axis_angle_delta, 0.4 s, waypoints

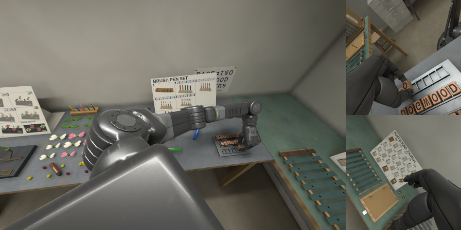R 444 -412 480, 0 0 -100, 100 0 0, 96, tips 15 -12 123, 21 106 124, 4 106 125, -13 107 122, -28 104 102. L 513 121 62, 1 0 -100, 45 89 0, 6, tips 15 -32 124, 16 -60 125, 7 -45 63, -10 -43 56, -22 -42 50. Base. Head 57 48. Camera 36 64 671, 36 55 -75, 83 -55 0

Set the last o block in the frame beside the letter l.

right position: 0.0 0.0 0.0; rotation: -0.49 -0.87 -0.09 0.1
left position: -0.2 0.0 -1.1; rotation: -0.11 0.99 -0.01 0.8; gripper: 0.0; thumb: 0.4 -3.2 -1.5; index: 0.6 3.0 -1.5; middle: 0.0 0.1 0.0; ring: 0.0 0.1 0.0; little: 0.0 0.0 0.0
base: 0.0 0.0 0.0
